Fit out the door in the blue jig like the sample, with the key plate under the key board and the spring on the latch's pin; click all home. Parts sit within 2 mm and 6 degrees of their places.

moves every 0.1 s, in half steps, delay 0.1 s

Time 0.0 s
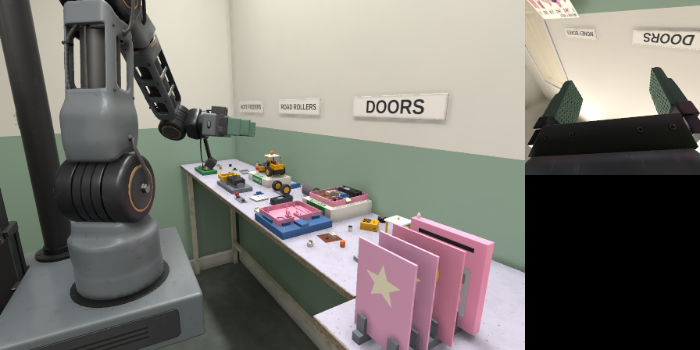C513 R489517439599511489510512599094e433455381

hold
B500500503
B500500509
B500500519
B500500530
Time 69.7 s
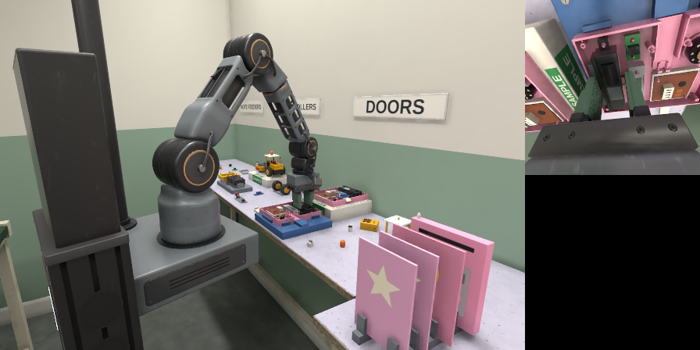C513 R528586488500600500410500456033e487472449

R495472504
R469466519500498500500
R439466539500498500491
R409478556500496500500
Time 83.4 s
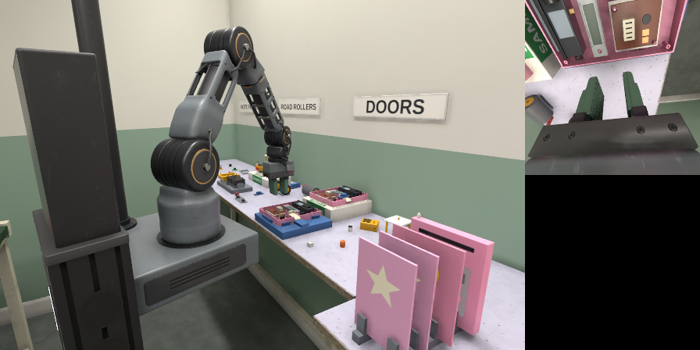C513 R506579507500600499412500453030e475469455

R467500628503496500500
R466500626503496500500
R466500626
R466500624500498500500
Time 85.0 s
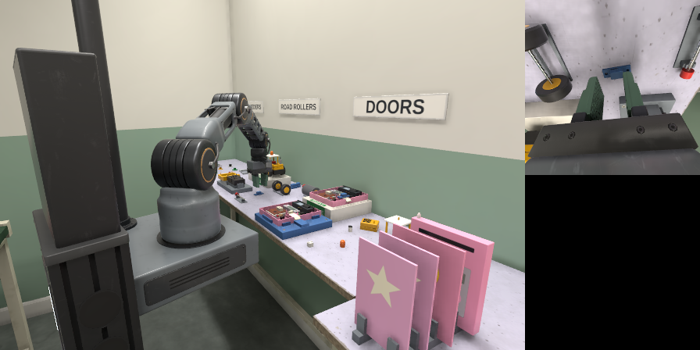C513 R492589560500600500414500449030e471504486

hold
R497506497
R495512497
R493520498
R493524498
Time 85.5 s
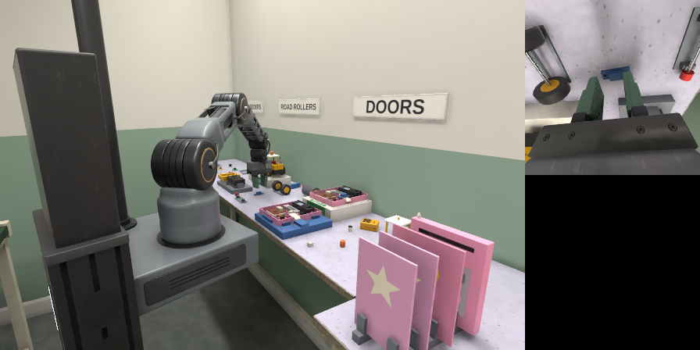C513 R491590560500600500414500449030e471505486

R494526500
R497522500
R500516500
R500510500
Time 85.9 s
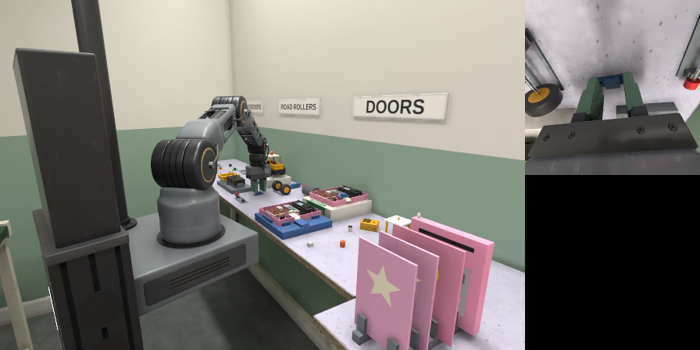C513 R490595560500600500414500449030e471507487

R500504500
R500502500
R500500500500500500480
hold
hold
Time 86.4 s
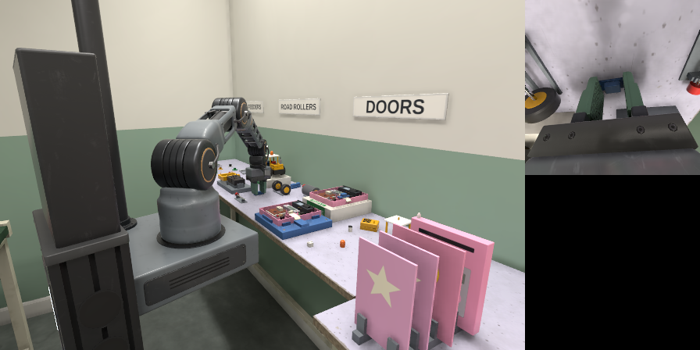C513 R490597560500600500414500449030e471508487

hold
hold
hold
hold
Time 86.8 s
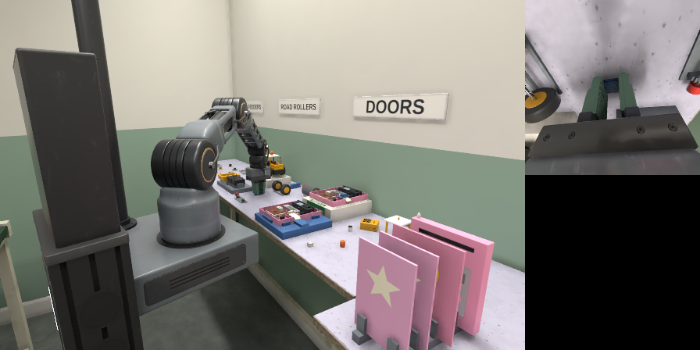C513 R490597560500600500414500449019e471508487

hold
R500484500
R500468500
R500448497
R500436497
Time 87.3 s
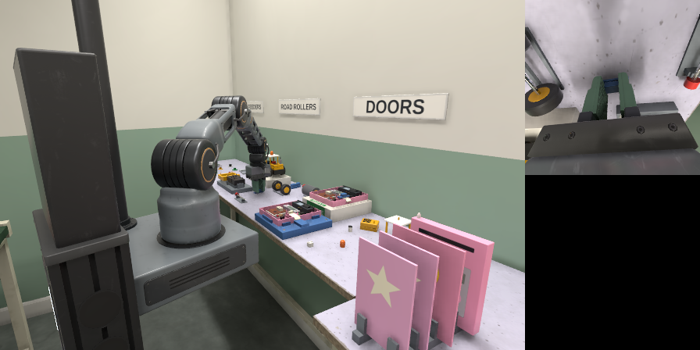C513 R490593560500600500414500449019e471506486

R502428490
R507436478
R515456450
R524476427500502500500
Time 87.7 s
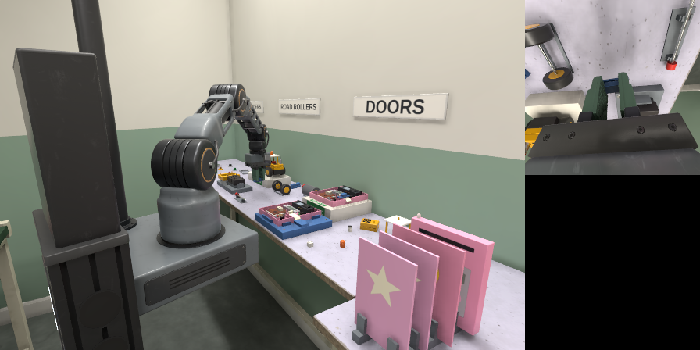C513 R491579557500600500414500449019e470493480

R531490403500504500500
R535498389
R537500380498504501500
R538500375
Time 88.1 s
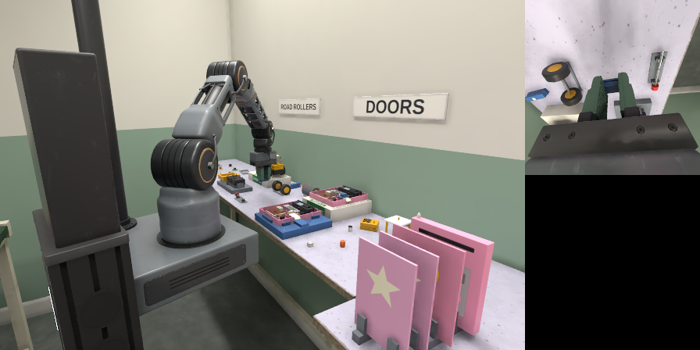C513 R498577536500600501413500450019e473478467

R538502375
R538502375499502498500
R538500375499504498500
R538500375
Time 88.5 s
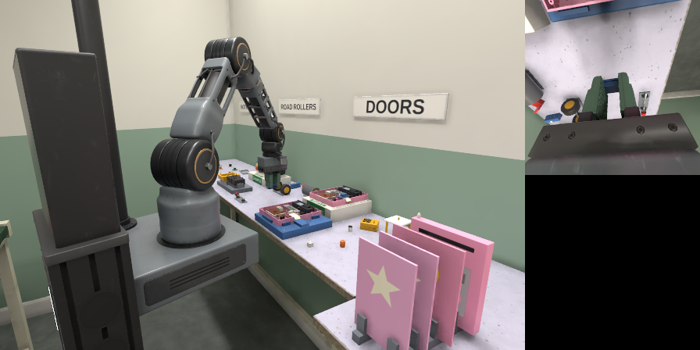C513 R506577510500600501412500452019e475468453

R538502378498504501500
R538502384
R535504396497504500500
R529508410
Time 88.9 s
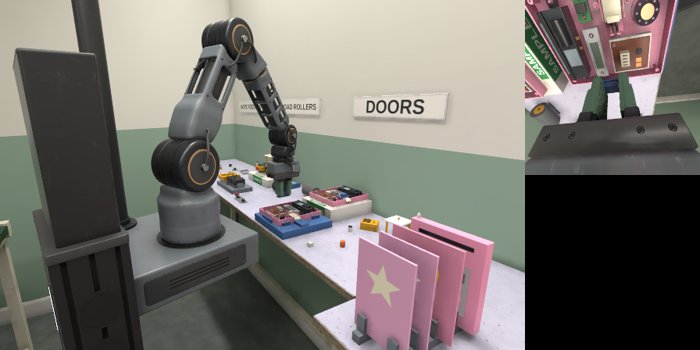C513 R513577485499600501411500455019e476463441

R523514431
R517520452500502500500
R509520474
R505514490
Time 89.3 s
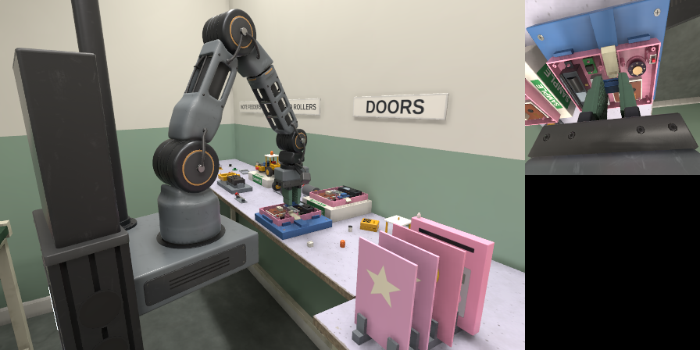C513 R517580472499600500410499456019e478463438

R502506499
hold
hold
R500502500
R501504502
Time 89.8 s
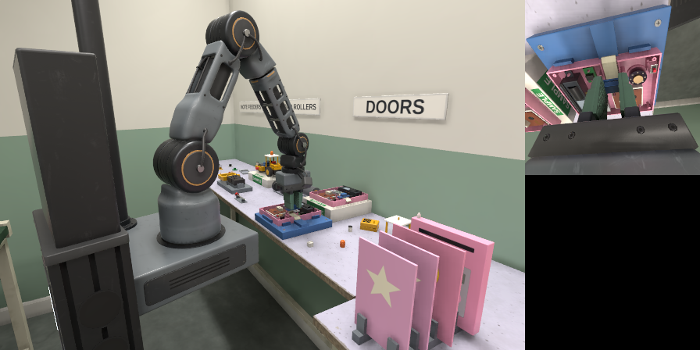C513 R517581471499600500410500456019e479463438

R500506503499500498500
R500508503
R500510500
R500512500
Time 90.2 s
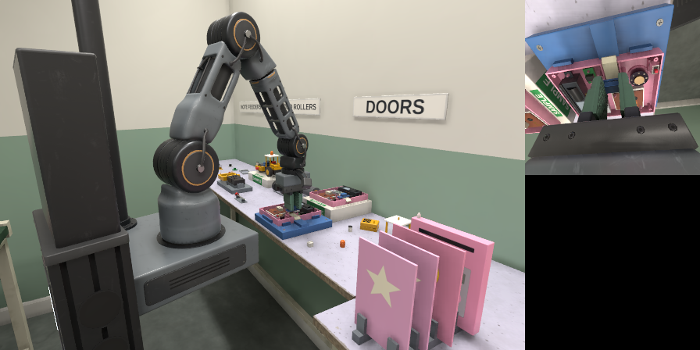C513 R517583472500600499410500456019e480464439

R500510500
R500508500
R500506500
R500506500
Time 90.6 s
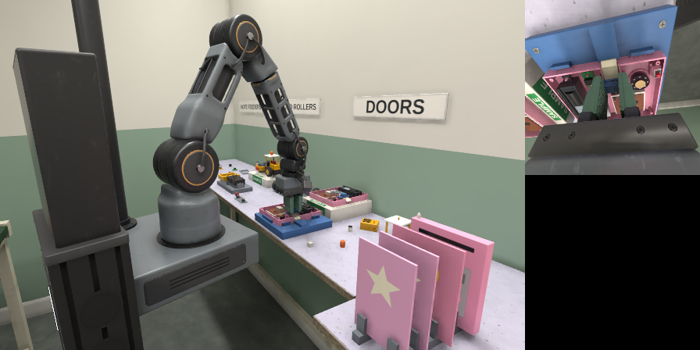C513 R518584472500600499410500456019e481464440

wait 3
R500502500
R500504500
R500508500
R500512500
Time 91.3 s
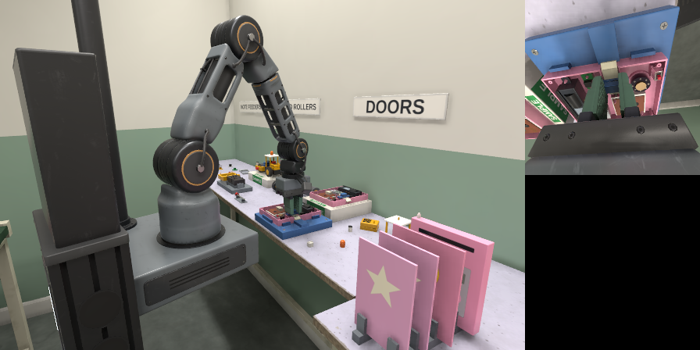C513 R518585472500600500410500456019e481465441

R500514500
R500518500
R500520500
hold
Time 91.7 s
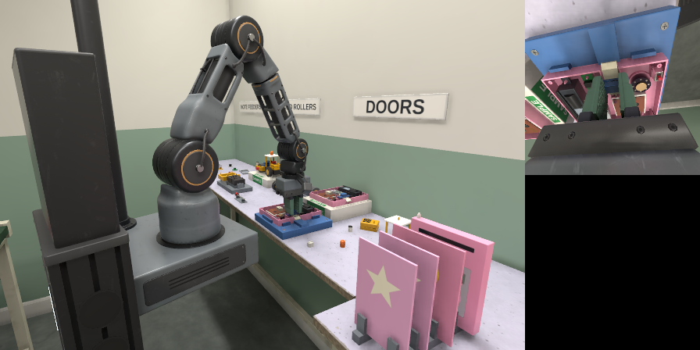C513 R518585472500600500410500456019e482465441

R498520501
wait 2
R500510500
R500502500500500500510
R500500500500500500505
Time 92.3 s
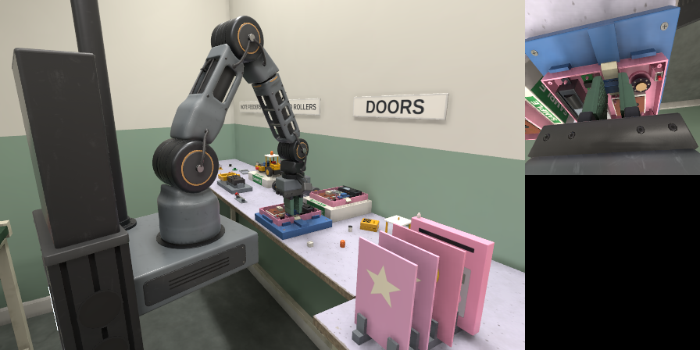C513 R518585472500600499410500456019e481465441

hold
hold
R500498500
R500486500
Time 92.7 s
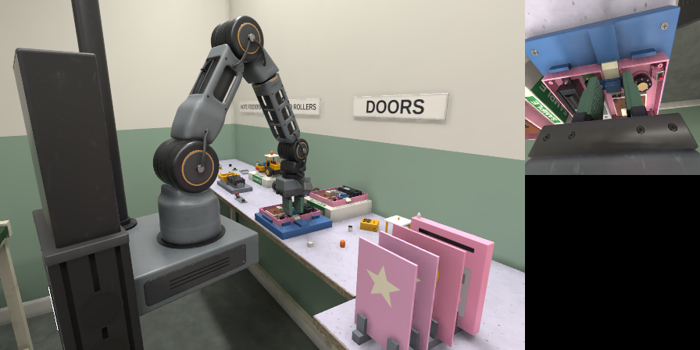C513 R518585472500600499410500456029e481465441

R502470496
R508450485
R517438470500500500536
R533432449
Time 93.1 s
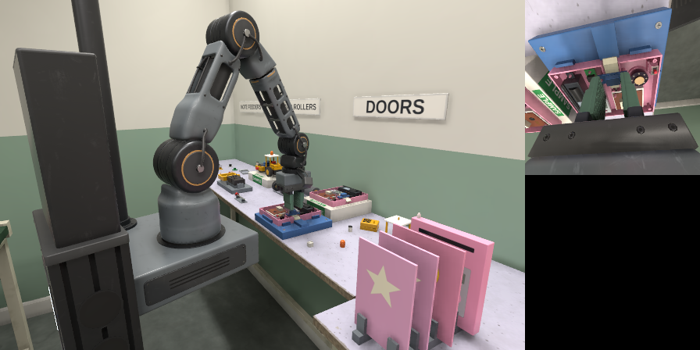C513 R519578470500600500410500456024e476461435

R541434431
R542450433
R533470446
R519488470
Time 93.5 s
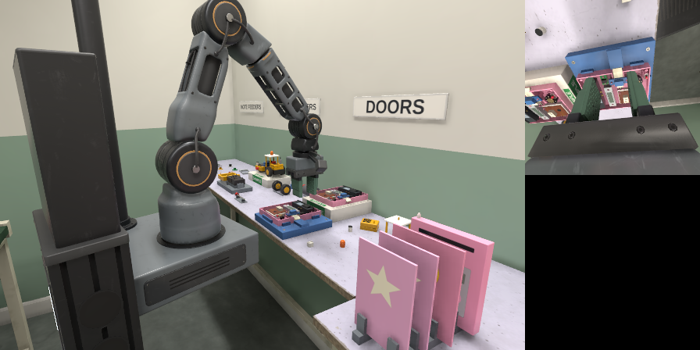C513 R527566457500600500410500456048e472458426

R507496489
hold
hold
hold
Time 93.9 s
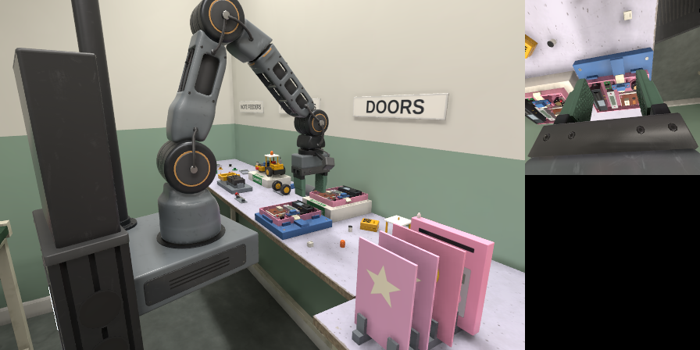C513 R528565454500600500410500456060e472458425

hold
hold
hold
hold
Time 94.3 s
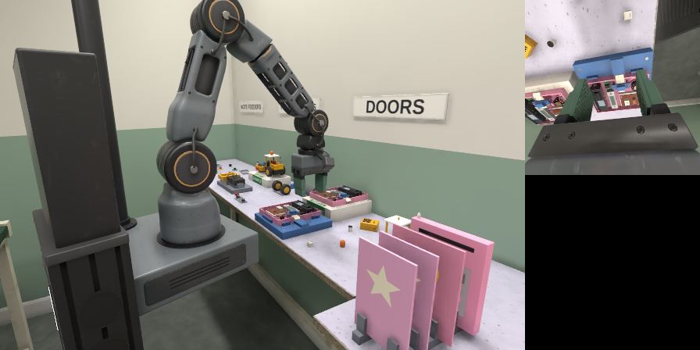C513 R528565454500600500410500456060e472458425

hold
hold
hold
hold
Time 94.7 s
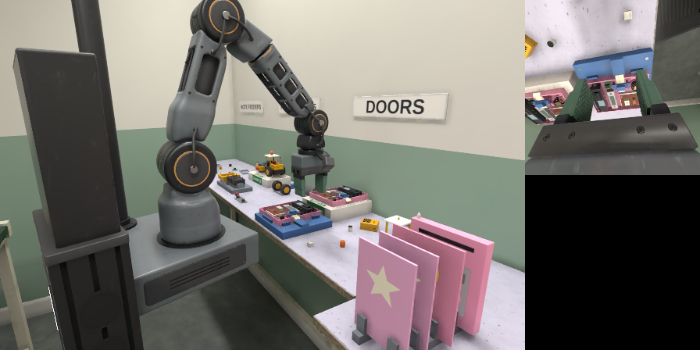C513 R528565454500600500410500456060e472458425

done
